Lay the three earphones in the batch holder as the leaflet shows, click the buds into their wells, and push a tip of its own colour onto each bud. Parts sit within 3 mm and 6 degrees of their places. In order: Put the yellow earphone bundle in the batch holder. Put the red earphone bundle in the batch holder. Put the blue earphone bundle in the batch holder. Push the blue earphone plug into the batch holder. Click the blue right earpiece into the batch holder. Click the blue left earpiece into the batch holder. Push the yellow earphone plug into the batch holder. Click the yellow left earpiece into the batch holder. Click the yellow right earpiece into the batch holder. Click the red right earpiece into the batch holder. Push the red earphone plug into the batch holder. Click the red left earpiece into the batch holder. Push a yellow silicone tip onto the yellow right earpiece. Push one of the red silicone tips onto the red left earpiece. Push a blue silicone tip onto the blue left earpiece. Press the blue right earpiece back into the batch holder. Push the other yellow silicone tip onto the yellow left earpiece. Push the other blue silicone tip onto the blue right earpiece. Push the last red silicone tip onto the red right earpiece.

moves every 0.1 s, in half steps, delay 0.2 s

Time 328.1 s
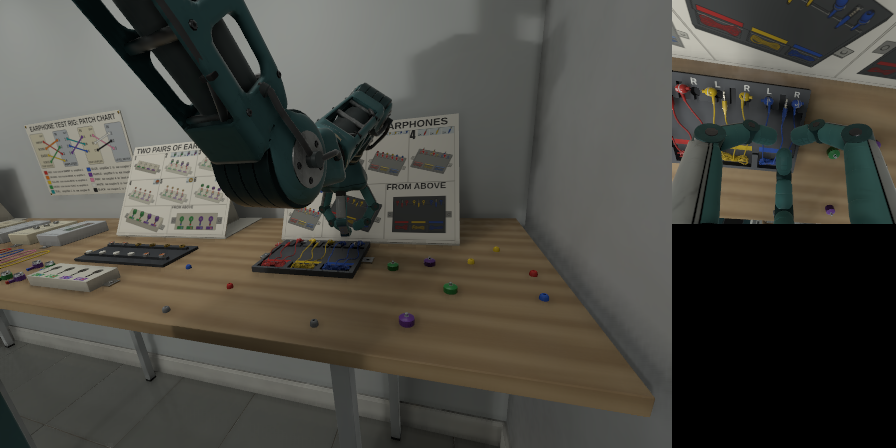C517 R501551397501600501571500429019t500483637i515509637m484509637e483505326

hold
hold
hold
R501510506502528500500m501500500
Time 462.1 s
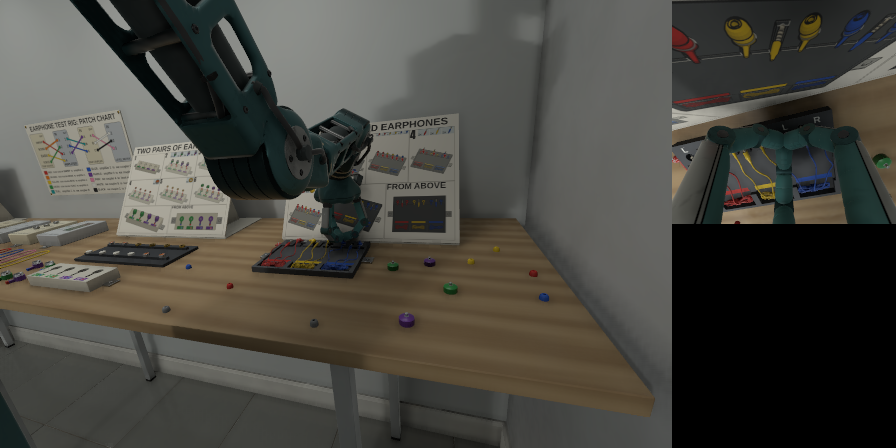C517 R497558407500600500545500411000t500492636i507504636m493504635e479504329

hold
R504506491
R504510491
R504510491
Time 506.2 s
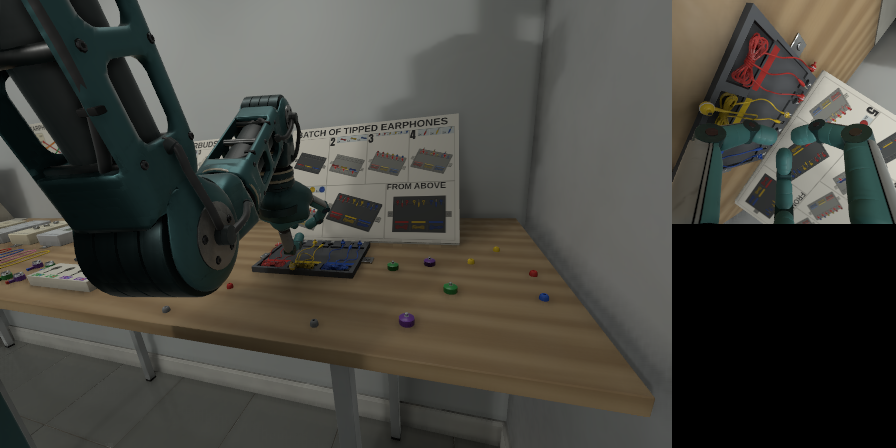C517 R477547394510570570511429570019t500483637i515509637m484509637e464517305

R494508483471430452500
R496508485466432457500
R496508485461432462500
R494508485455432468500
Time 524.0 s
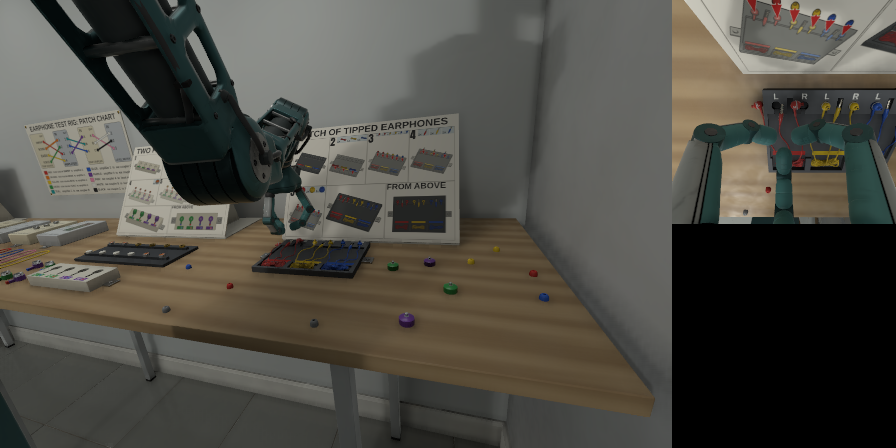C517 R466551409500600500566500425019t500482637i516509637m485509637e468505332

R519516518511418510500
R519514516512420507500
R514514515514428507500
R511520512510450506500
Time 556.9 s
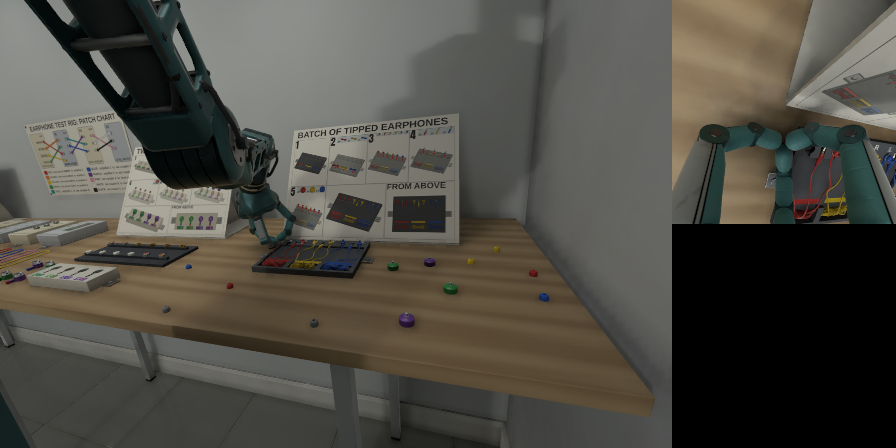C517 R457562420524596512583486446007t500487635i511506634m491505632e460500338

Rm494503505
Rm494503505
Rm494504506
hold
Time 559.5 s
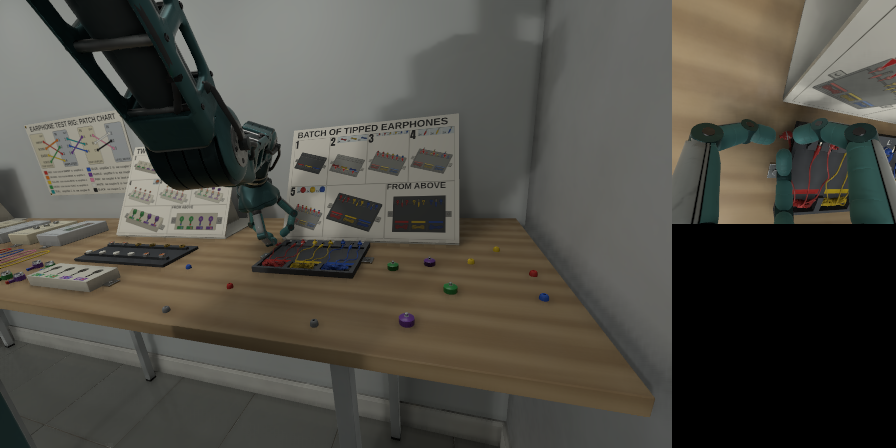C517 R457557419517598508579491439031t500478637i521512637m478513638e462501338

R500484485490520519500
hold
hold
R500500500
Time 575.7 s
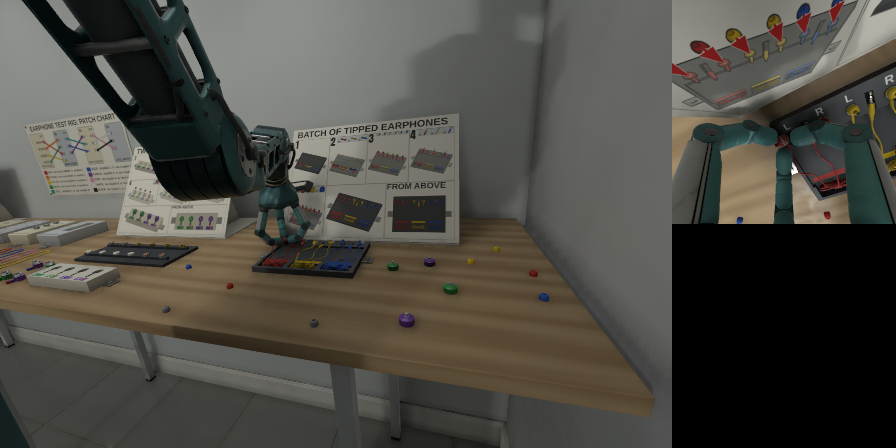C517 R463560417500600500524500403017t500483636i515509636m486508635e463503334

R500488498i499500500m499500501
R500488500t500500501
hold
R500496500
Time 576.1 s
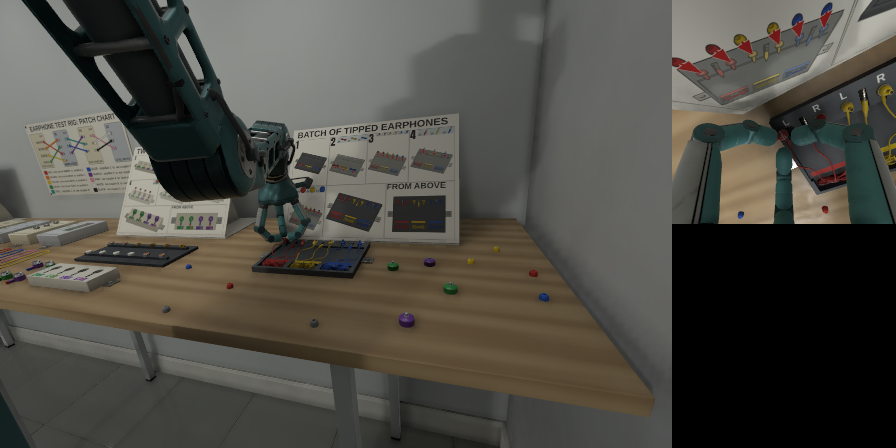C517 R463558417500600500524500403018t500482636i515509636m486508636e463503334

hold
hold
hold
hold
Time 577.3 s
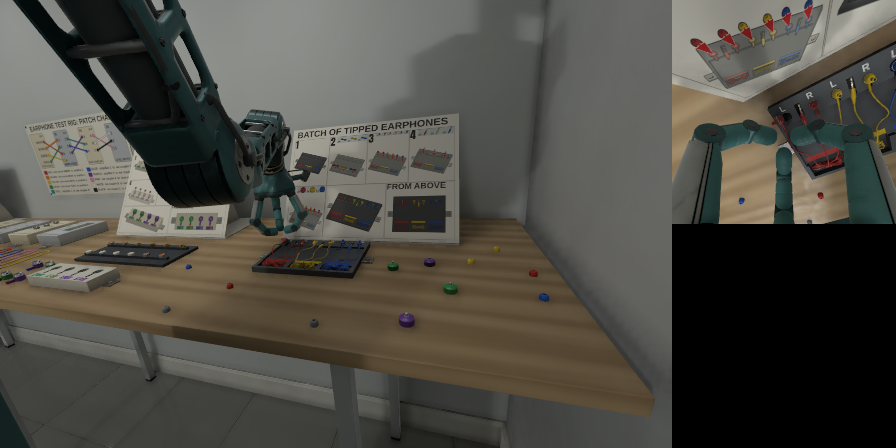C517 R462553414500600500524500403018t500482637i515509636m485508636e463505332

hold
hold
hold
hold
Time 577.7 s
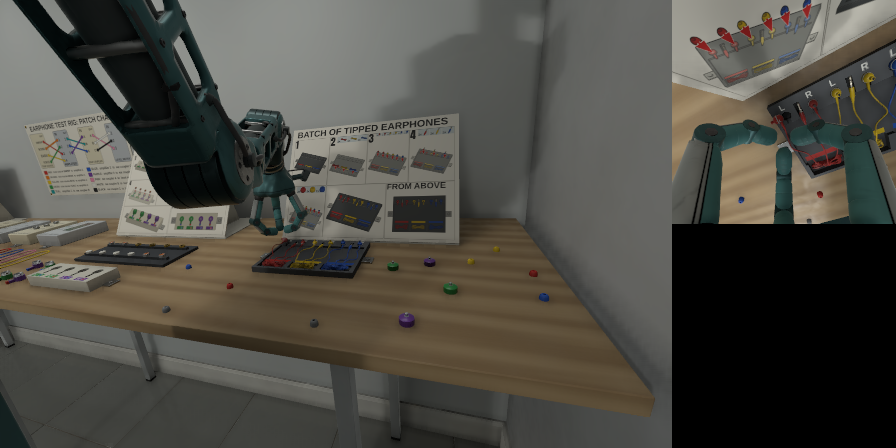C517 R462553414500600500524500403018t500482637i515509636m485508636e463505332

hold
hold
hold
hold
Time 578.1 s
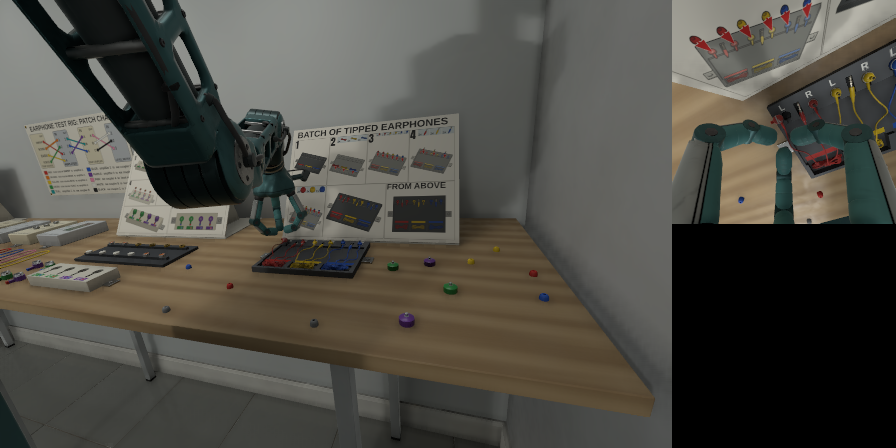C517 R462553414500600500524500403018t500482637i515509636m485508636e463505332

hold
hold
hold
hold
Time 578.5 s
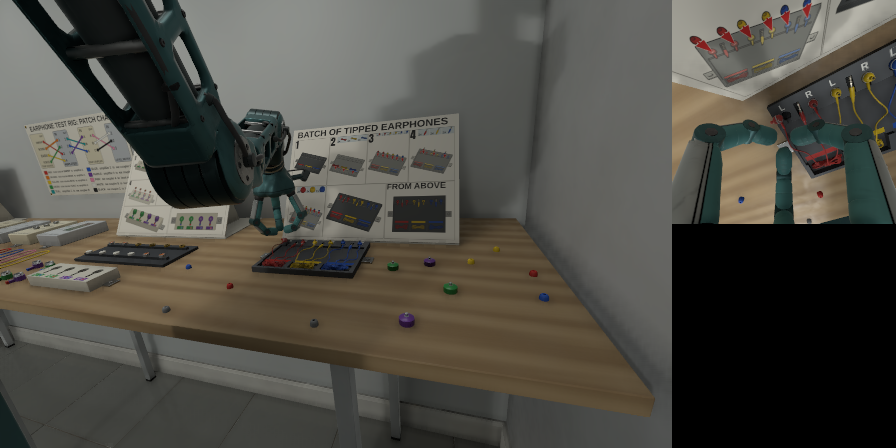C517 R462553414500600500524500403018t500482637i515509636m485508636e463505332

hold
hold
hold
hold
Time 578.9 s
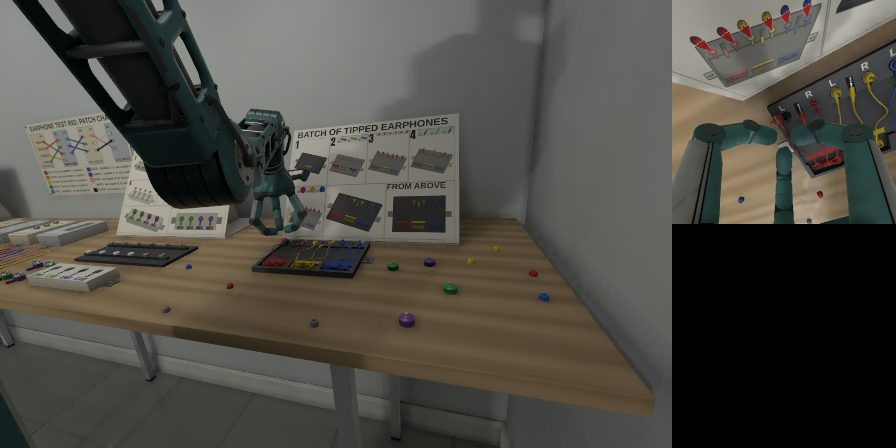C517 R462553414500600500524500403018t500482637i515509636m485508636e463505332

hold
hold
hold
hold
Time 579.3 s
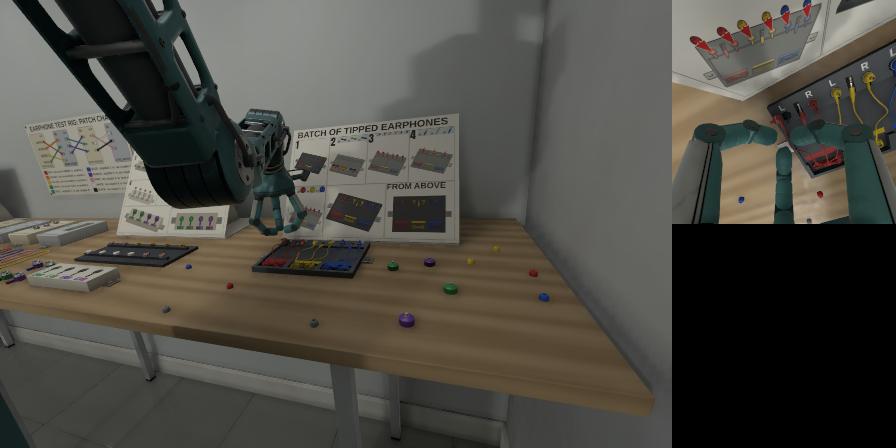C517 R462553414500600500524500403018t500482637i515509636m485508636e463505332

R505510513494504483500t500505500i496498500m504498500
R508522525490508470500
R504526522494506475500t500505500i496498500m504498500
R502526508t500501499i498499499m502499499
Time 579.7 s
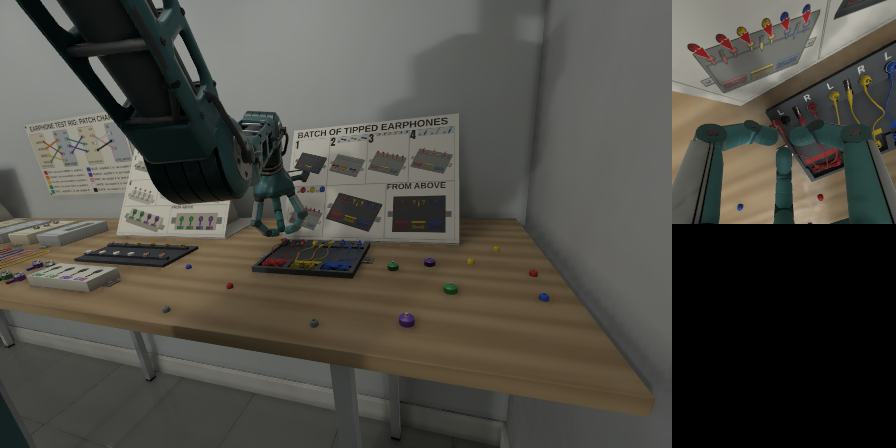C517 R463555416507600497522496402014t500485637i513508636m487508636e462504333

R502518500t500502498i497498498m503498498
R501510498t500500499i499500500m501500500
R503504497t500502499i498499499m502499499
R505504497
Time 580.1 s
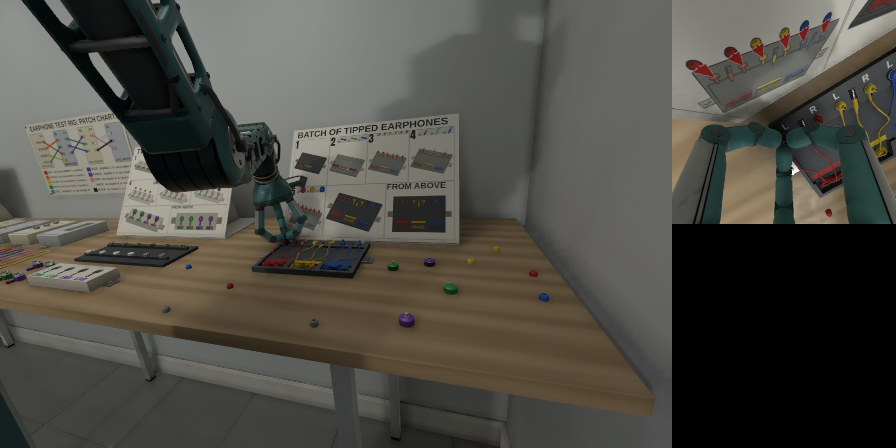C517 R463559418515599495519492402007t500488635i510506635m490506635e460501337

R509504496
R511504493i499499499m502499499
R511504493
R511504493
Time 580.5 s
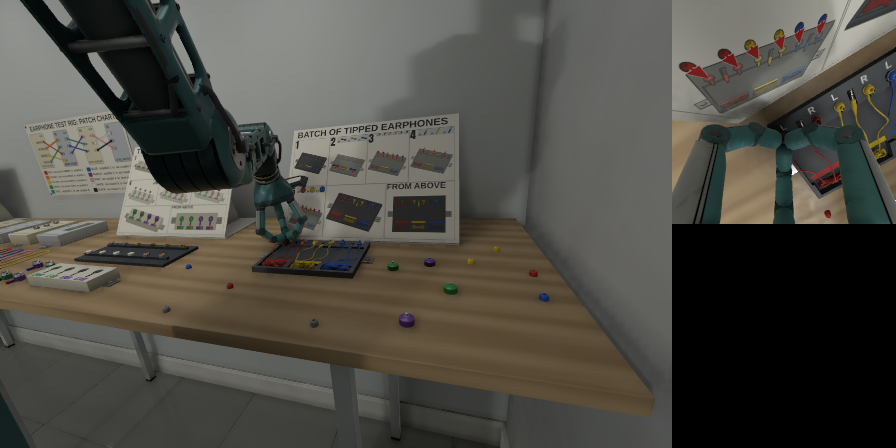C517 R464559417515599496519493402006t500488635i509505635m490506635e460501337

R511504493m502499499
R509502496m501499500
R509506496
R511508495t500501500m502499500
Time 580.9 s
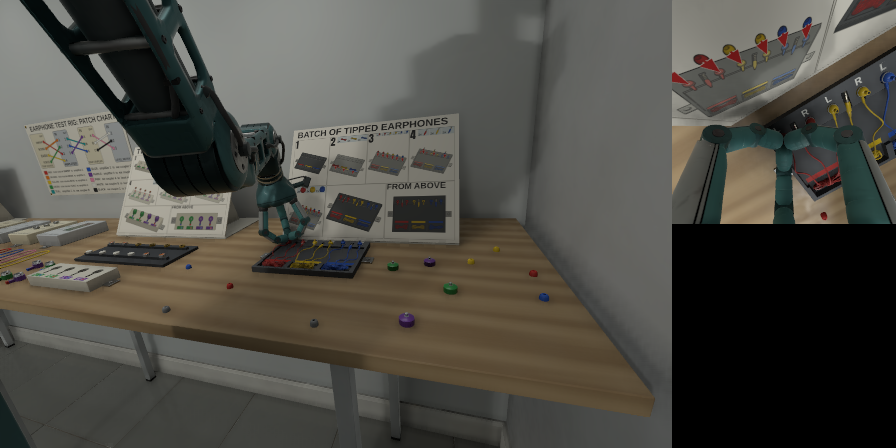C517 R466559416515599496520493402004t500489635i508505634m491505634e461502336

R513508495
hold
R513510495
hold
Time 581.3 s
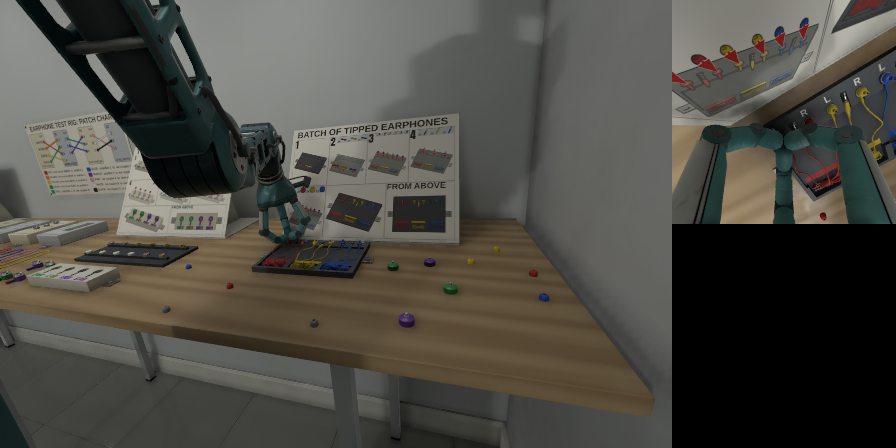C517 R466559416514599496520493402004t500489634i508505634m491505634e461502335

hold
R506486492499500504500m501499500
R498466490501500512500t500500501m501500500
R482464492505500521500t500498500i502501500m498501500
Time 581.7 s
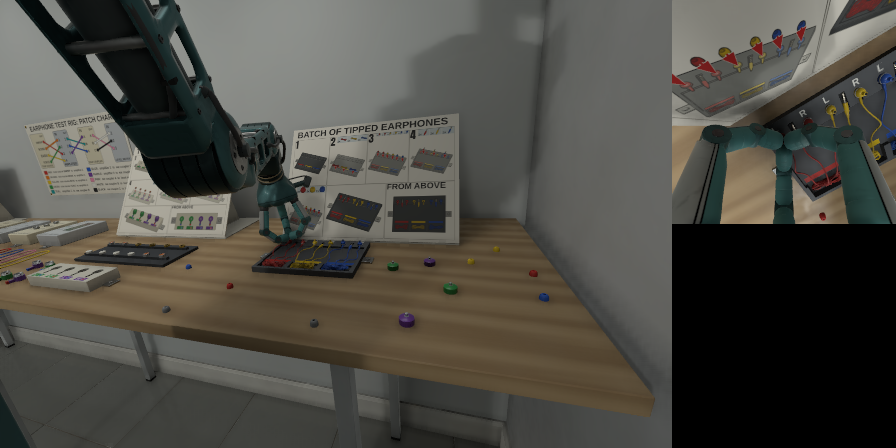C517 R466559416514599496520493402004t500489634i508505634m491505634e461502335

R473478492508500523500t500497501i503502501m497502501
R480492493t500497501i503502502m497502502
R489498499501500506500
R496500501i502501501m498501501
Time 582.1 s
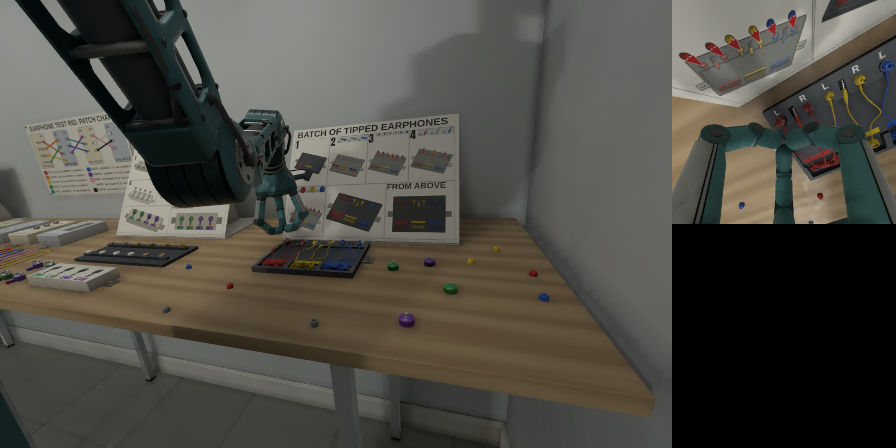C517 R463553414501600500520500402007t500488635i510506635m490506635e463505332

Rt500499501
R502500500
hold
hold
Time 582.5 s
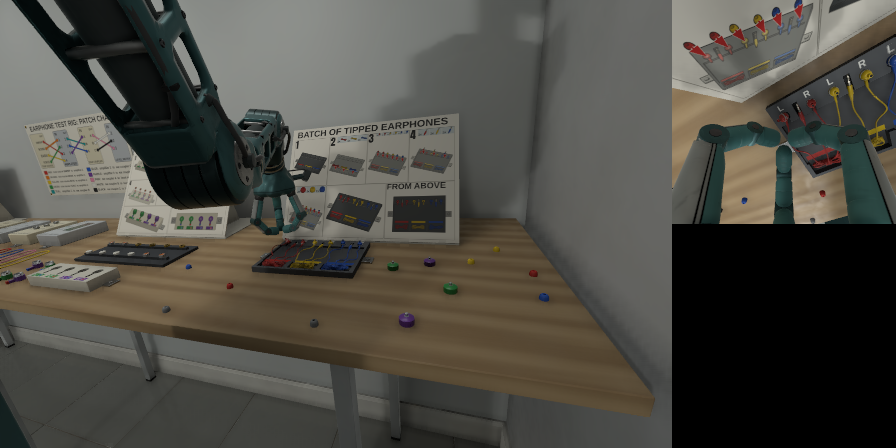C517 R462553414500600500520500402012t500486636i512507636m488507636e463505331

hold
hold
hold
hold
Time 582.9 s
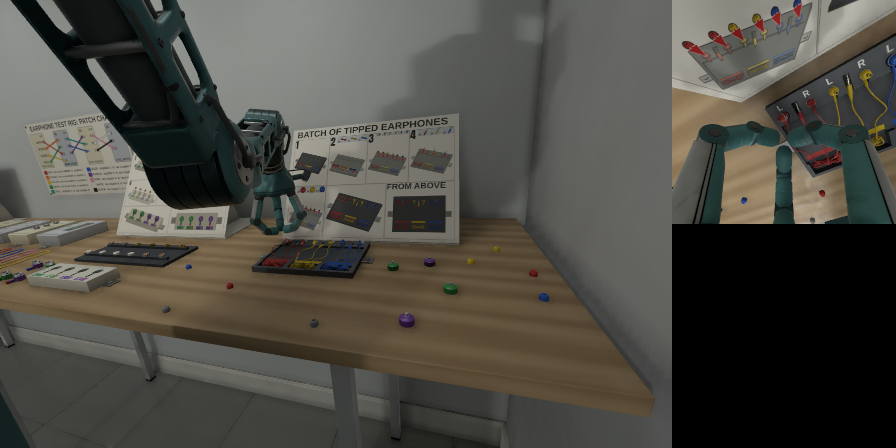C517 R462553414500600500520500402012t500486637i512507636m488507636e463505331

hold
R499498521500484500500t500505500i496498500m504498500
R500498539500468500500
R500514533500464500500t500505500i496498500m504498500
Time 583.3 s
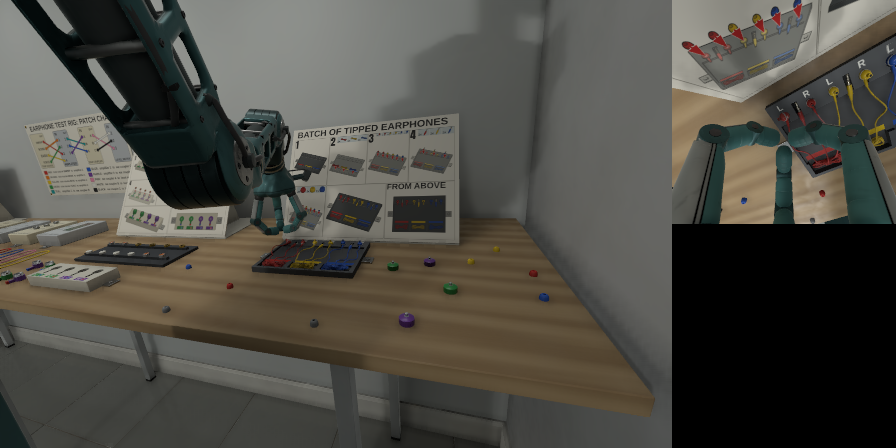C517 R462553414500600500521500402012t500486637i512507636m488507636e463505331

R501536512500468500500t500505500i496498500m504497500
R502538500502480500500t500505500i496498500m504498500
R501526498i496498500m504497500
R501514498t500502498i497499498m503498498
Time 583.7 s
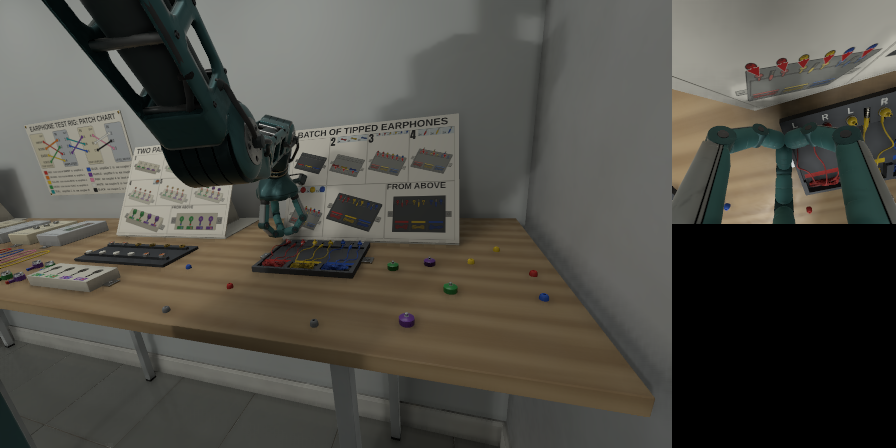C517 R462558420500600499544499410001t500492637i508505637m492505637e464500338

R502508500t500504497i496498497m504497497
R504504499
R506500499
R505498497
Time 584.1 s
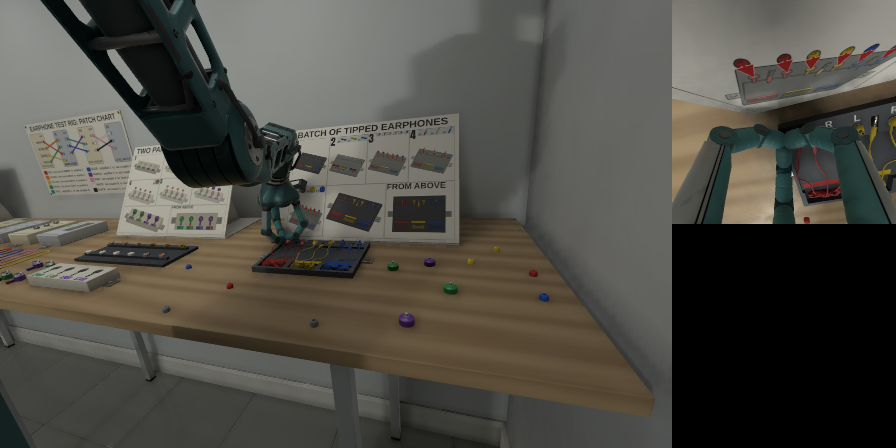C517 R462560419500600500545500411000t500493637i507504637m493504637e465500338

R507498496
R507498496
R509498496
R509500496498500500500t500503498
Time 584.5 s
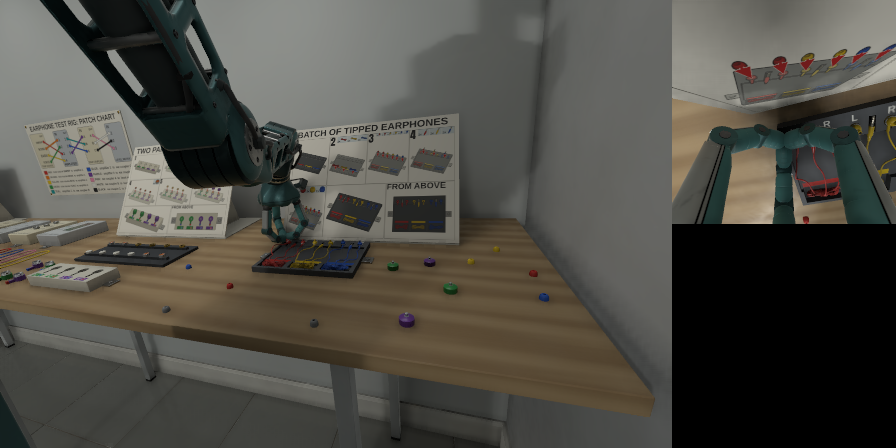C517 R463560419500600501545501411000t500493637i507504637m493504637e465501337

R509500496
hold
hold
R503504497i497499498m503498498
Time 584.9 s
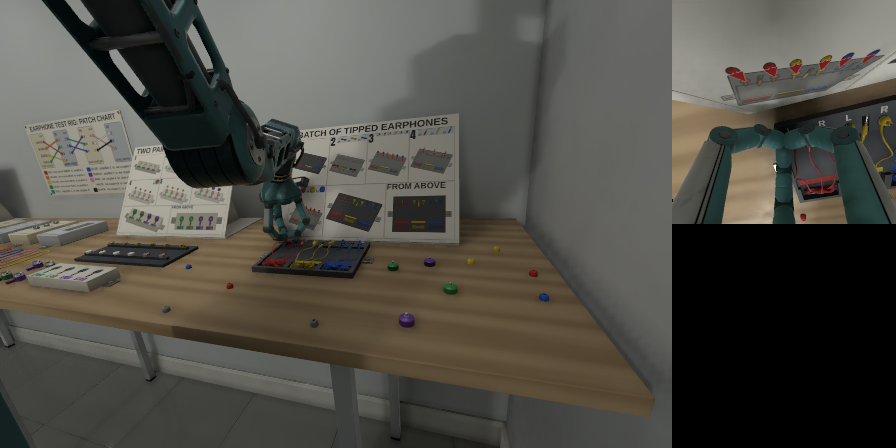C517 R464559419500600500545500411000t500493637i507504637m493504637e466501337

hold
hold
Rt500502498
R503502495i498499498m502499498
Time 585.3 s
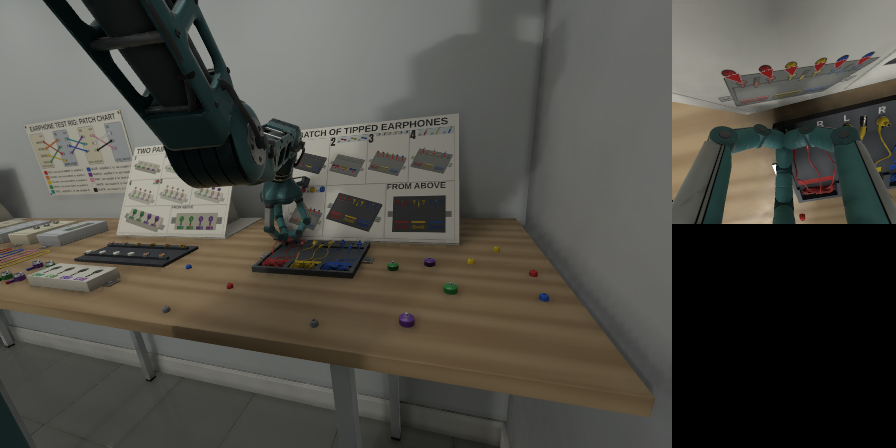C517 R464559419500600500545500411000t500493637i507504636m493504637e466501337

R503496489
R506492482
R504500484t500502498
R500512494
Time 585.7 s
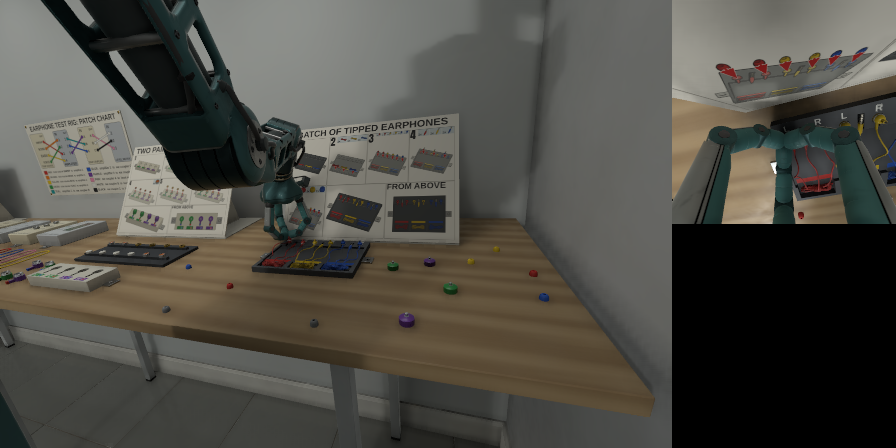C517 R465558418500600500545500411000t500493637i507504636m493504636e466501337

R500514498
hold
hold
hold
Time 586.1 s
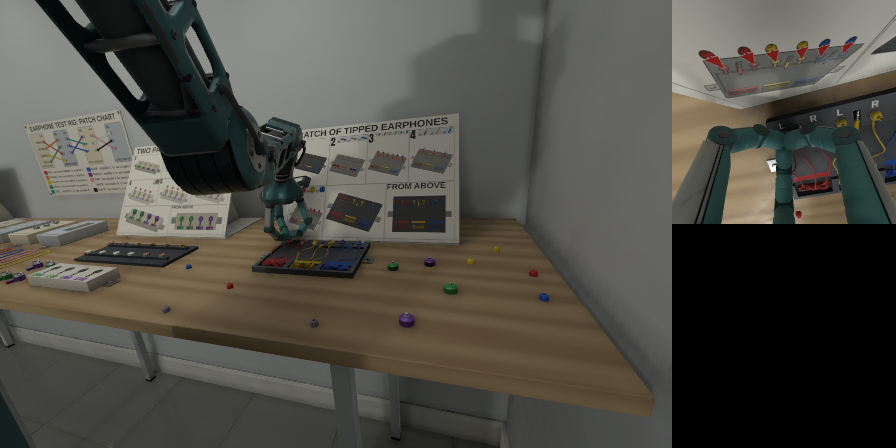C517 R465558417500600501545501411000t500493636i507504635m493504635e466502335

hold
R499516496
R499520496
R499524496
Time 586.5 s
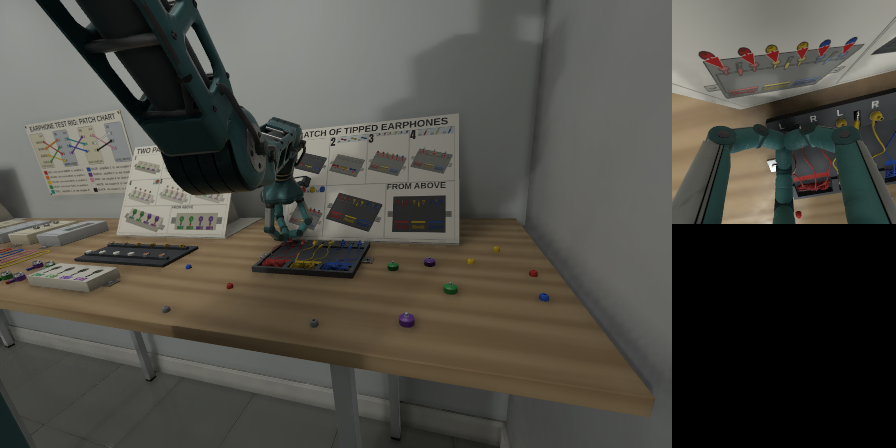C517 R465558417500600501545501411000t500493636i507504635m493504635e466502335

R501526496
R500520498m502499499
Rt500504498i495497497m505497497
R500500500t500510493i488493490m512493490
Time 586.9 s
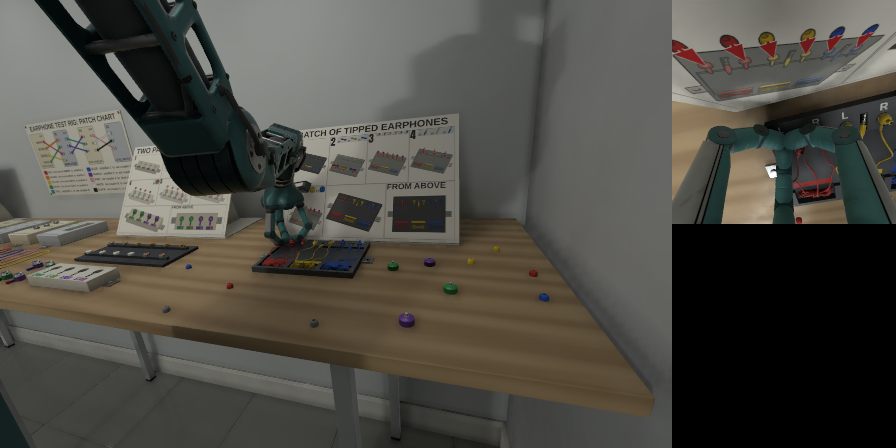C517 R465561416500600500545500411000t500493636i507504635m493504636e466502335

R500492500t500515489i482490484m518489483
R500486500
R500482500i482490484
Rt500514489m518490483
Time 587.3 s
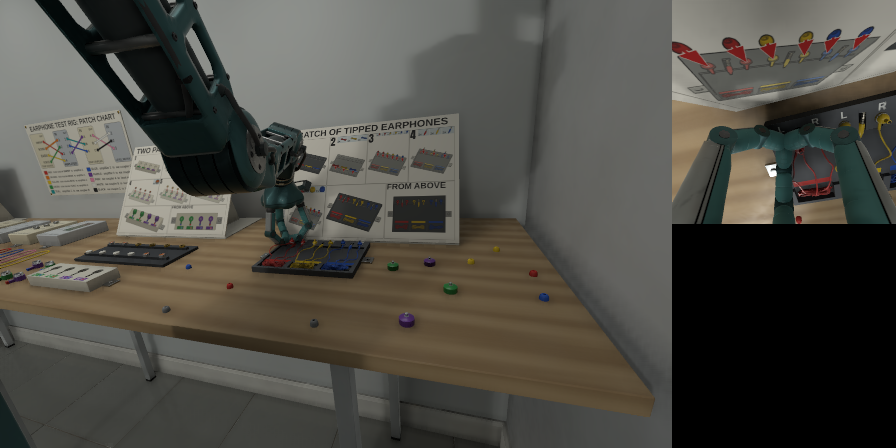C517 R465560416500600500545500411000t500494635i506504635m494504635e466502335

R500494500
Rt500515489i482489484m519489483
hold
Rt500514489m518490483
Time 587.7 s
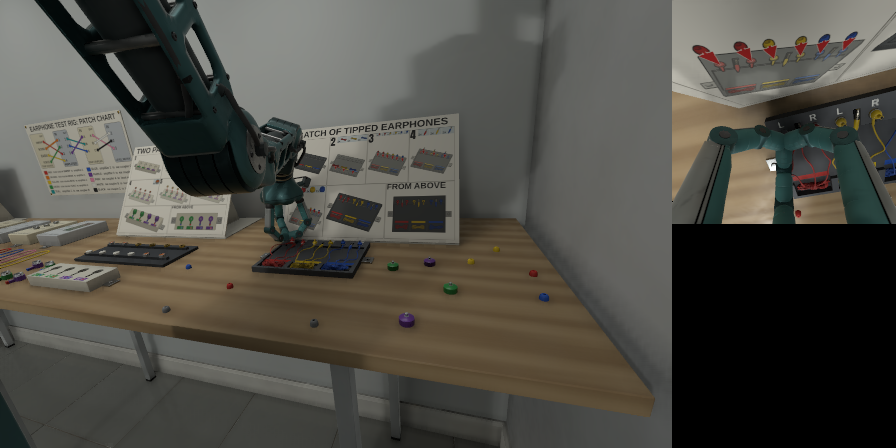C517 R465558416500600500545500411000t500494636i506504635m494503636e466502335

Rt500511491i486492487m514492487
Rt500507494i491495492m509495492
Rt500502498i497498497m503498497
Rt500500499i499500499m501500499
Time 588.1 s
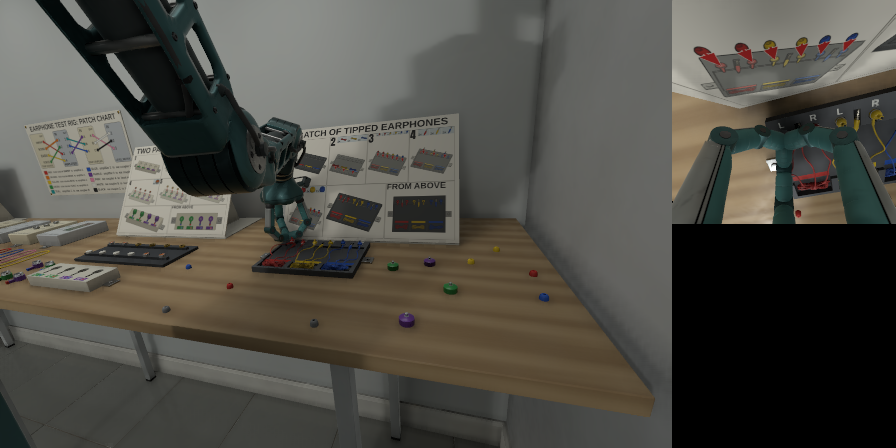C517 R465558416500600500545500411000t500494636i506504636m494503636e466502335

R500504500
R500508500m501499498
R500508500
hold
hold
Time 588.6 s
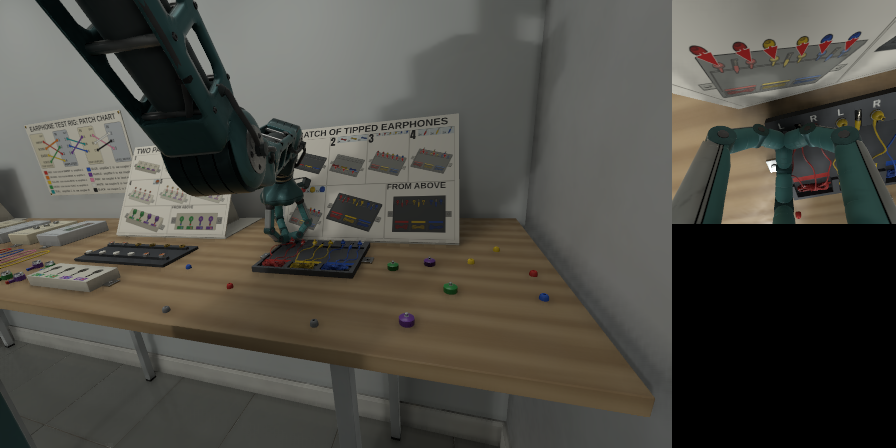C517 R465559416500600500545500411000t500492637i507504636m493504636e466502335

hold
R500496500t500501499i499500499m501499499
R500494500t500496500i503502500m497501500
Rt500491500i507504501m493504500
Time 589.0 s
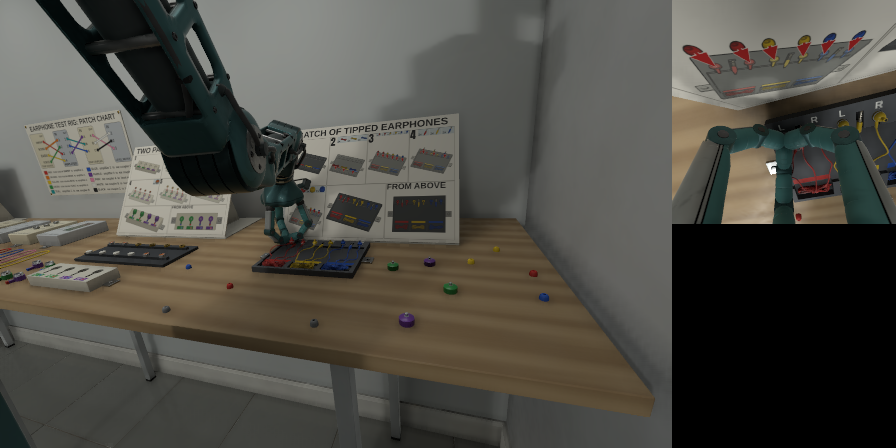C517 R465560416500600500545500411000t500492636i507504636m492504636e466502335

R500496500t500490500i508505501m492504501
R500496500t500494500i506503501
R500494500i502501500m498501500
R500490500
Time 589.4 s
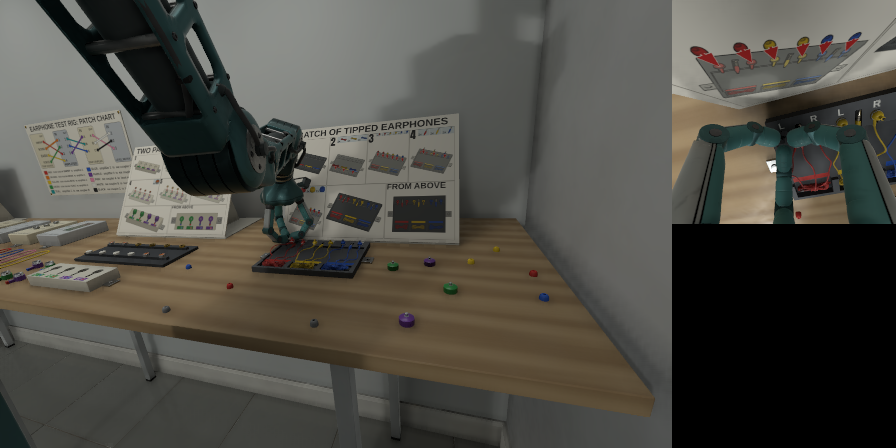C517 R465559416500600500545500411013t500485636i513507636m487507636e466502335

R500488500t500501500
hold
hold
Rm501500500
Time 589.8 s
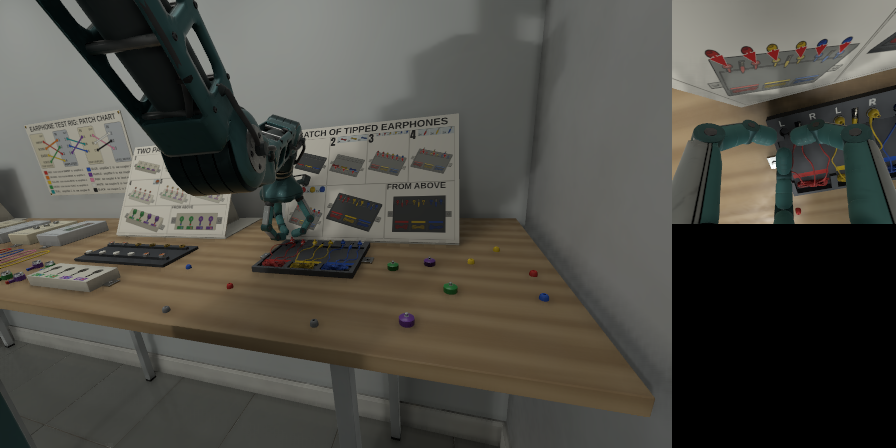C517 R465557416500600500545500411018t500483636i515509637m485509636e466502335

Rt500501500i499499500
hold
hold
hold
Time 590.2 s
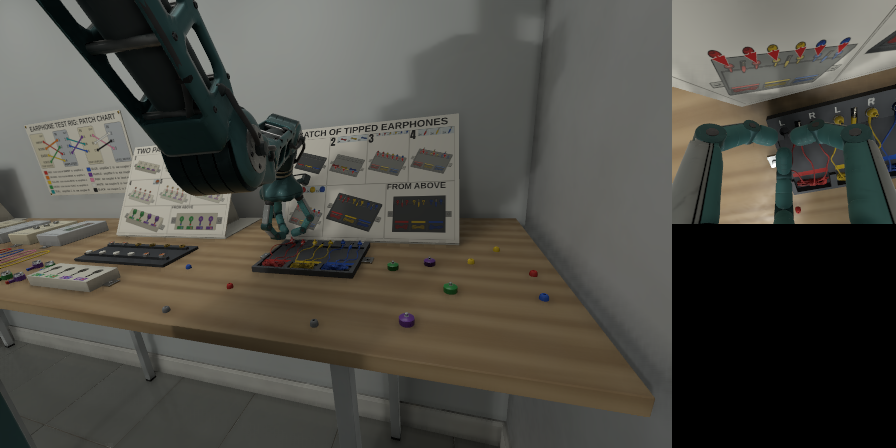C517 R465557416500600500545500411017t500484636i515508636m486508636e466502335

hold
hold
hold
hold
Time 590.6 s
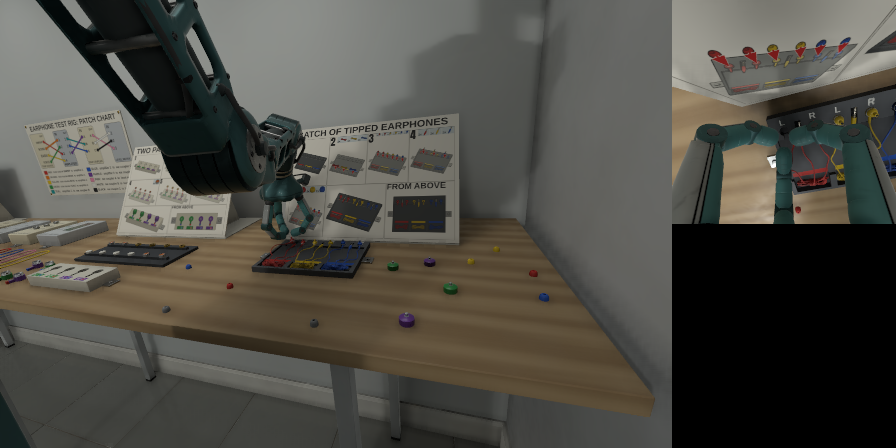C517 R465557416500600500545500411015t500484636i514508636m486508636e466502335

hold
hold
R499488494500484500500
R497478488500468500500
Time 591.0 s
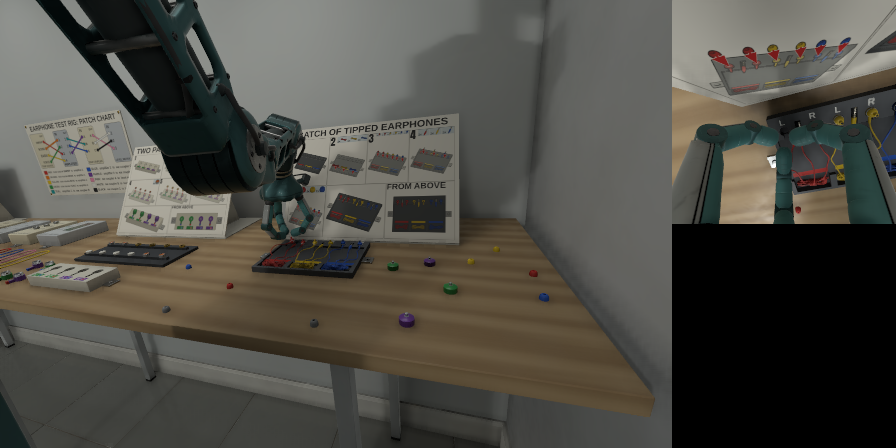C517 R465557416500600500545500411015t500484636i514508636m486508636e466502335

R497482486500464500500
R497492486500468500500
R498496490500480500500
hold
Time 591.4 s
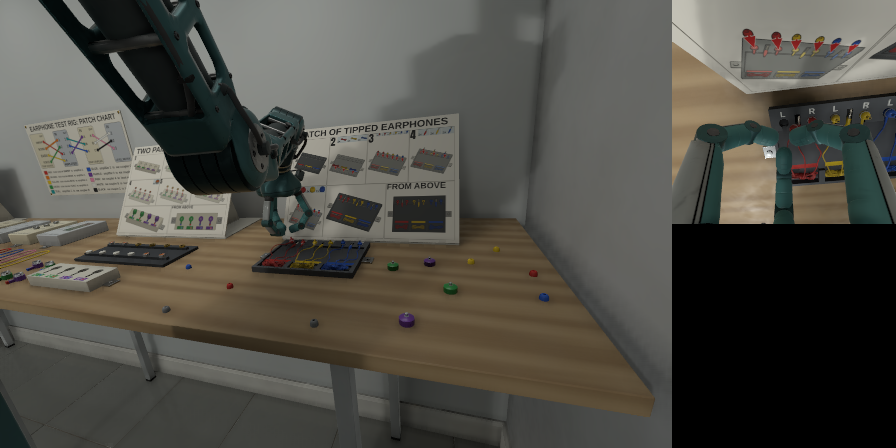C517 R464554414500600500562500421015t500484636i514508636m486508636e467502335

hold
hold
hold
hold
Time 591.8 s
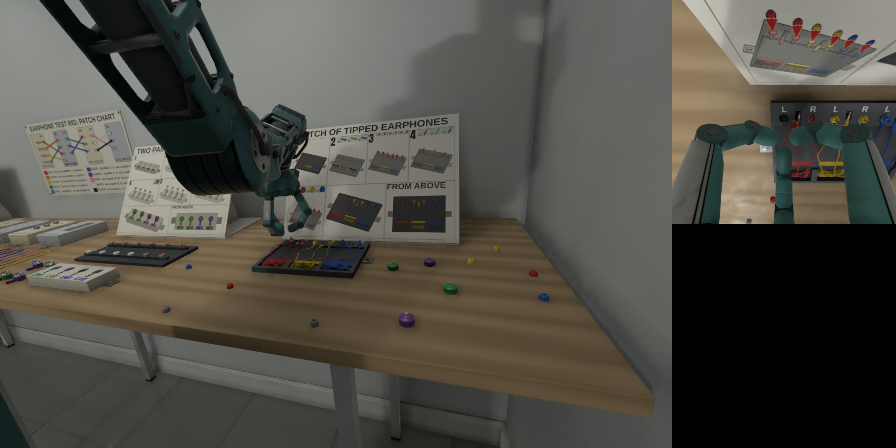C517 R464553413500600501567500425015t500484636i514508636m486508636e467502335

hold
hold
hold
hold
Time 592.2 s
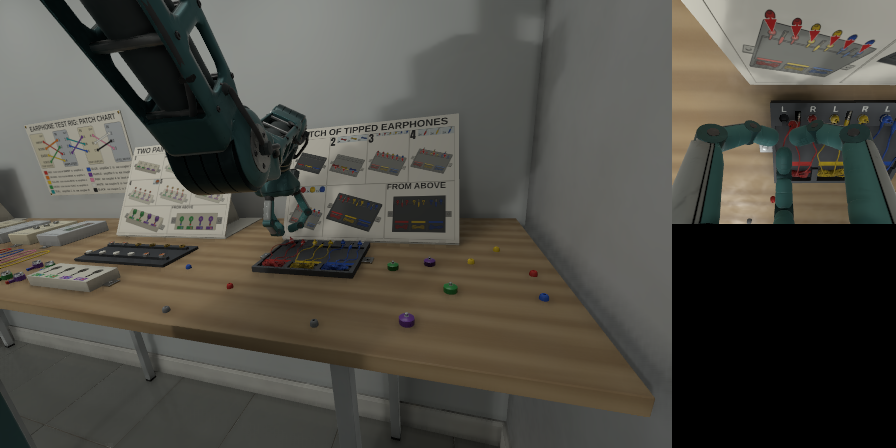C517 R464553413500600500566500425015t500484636i514508636m486508636e467502335

hold
hold
hold
hold
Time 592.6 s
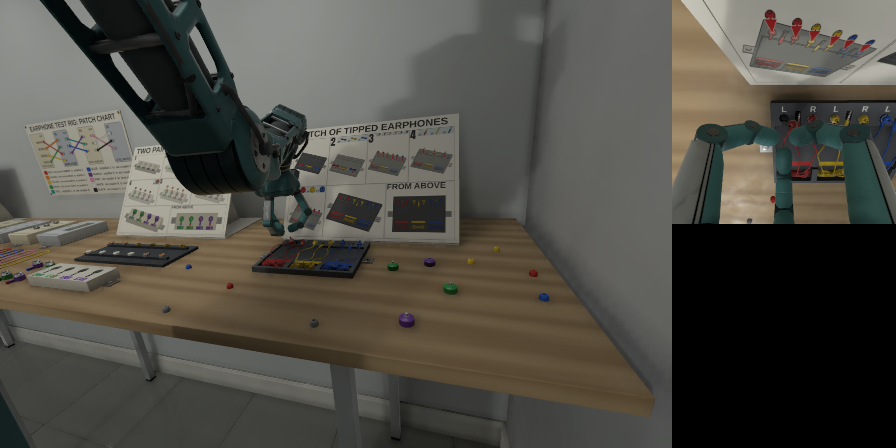C517 R464553413500600500566500425015t500484636i514508636m486508636e467502335

hold
hold
hold
hold
